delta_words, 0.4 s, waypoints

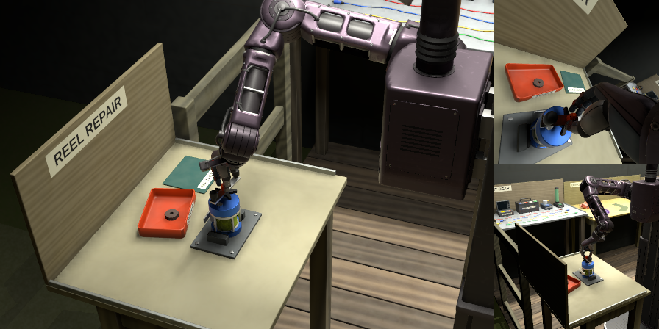R -104 943 1215, 0 100 0, -37 0 93, 16, tips 13 26 105, 20 52 105, 5 55 105, -8 34 48, -18 34 44. Base. Camera 1075, -3 59 81, 100 6 0

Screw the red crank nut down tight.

R right 1 ccw 52 open 6t500497500i500504500m500502500r500500503l500500501 B500500500
